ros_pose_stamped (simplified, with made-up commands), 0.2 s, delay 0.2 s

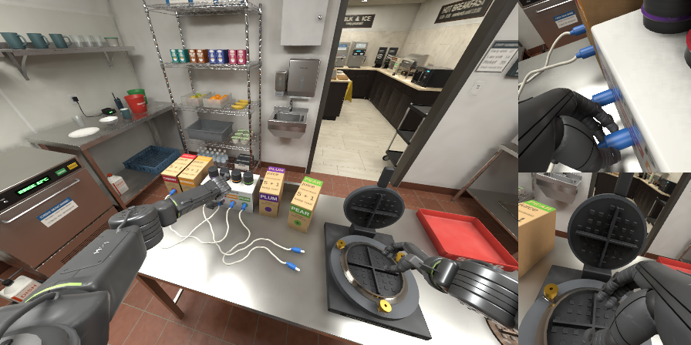R 450 -262 203, 13 37 -92, 94 -34 0, 32, tips 13 17 104, 19 62 106, 5 62 105, -8 34 55, -17 33 50. L 647 351 61, 40 -19 -90, 10 -96 25, 12, tips 11 -27 105, 23 -52 106, 5 -51 105, -8 -36 47, -18 -35 43. Base. Camera 139 21 683, 77 20 -61, 25 -97 0
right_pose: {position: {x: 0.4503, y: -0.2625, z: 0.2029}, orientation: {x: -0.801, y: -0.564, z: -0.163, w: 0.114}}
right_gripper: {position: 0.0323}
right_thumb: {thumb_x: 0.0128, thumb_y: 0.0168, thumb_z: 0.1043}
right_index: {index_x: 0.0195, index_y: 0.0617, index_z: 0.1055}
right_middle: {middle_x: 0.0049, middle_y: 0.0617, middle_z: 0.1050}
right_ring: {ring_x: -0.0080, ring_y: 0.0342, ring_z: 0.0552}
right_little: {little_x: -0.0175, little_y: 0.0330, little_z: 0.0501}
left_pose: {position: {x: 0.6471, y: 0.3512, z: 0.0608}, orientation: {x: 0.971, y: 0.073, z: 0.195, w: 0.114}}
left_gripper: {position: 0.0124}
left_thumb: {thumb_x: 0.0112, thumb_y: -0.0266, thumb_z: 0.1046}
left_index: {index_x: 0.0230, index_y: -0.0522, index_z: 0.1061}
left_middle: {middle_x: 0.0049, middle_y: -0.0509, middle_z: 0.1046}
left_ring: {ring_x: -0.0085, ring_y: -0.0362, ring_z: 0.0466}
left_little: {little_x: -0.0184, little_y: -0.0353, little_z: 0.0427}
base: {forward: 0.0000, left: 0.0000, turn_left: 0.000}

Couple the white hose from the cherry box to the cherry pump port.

right_pose: {position: {x: 0.4499, y: -0.2624, z: 0.2031}, orientation: {x: -0.801, y: -0.564, z: -0.163, w: 0.114}}
right_thumb: {thumb_x: 0.0121, thumb_y: 0.0161, thumb_z: 0.1039}
right_ring: {ring_x: -0.0081, ring_y: 0.0344, ring_z: 0.0553}
right_little: {little_x: -0.0173, little_y: 0.0330, little_z: 0.0503}
left_pose: {position: {x: 0.6469, y: 0.3518, z: 0.0614}, orientation: {x: 0.972, y: 0.073, z: 0.193, w: 0.114}}
left_gripper: {position: 0.0185}
left_thumb: {thumb_x: 0.0115, thumb_y: -0.0231, thumb_z: 0.1043}
left_index: {index_x: 0.0234, index_y: -0.0557, index_z: 0.1057}
left_middle: {middle_x: 0.0049, middle_y: -0.0550, middle_z: 0.1047}
left_ring: {ring_x: -0.0089, ring_y: -0.0357, ring_z: 0.0470}
left_little: {little_x: -0.0181, little_y: -0.0353, little_z: 0.0427}
base: {forward: -0.0002, left: 0.0000, turn_left: 0.000}
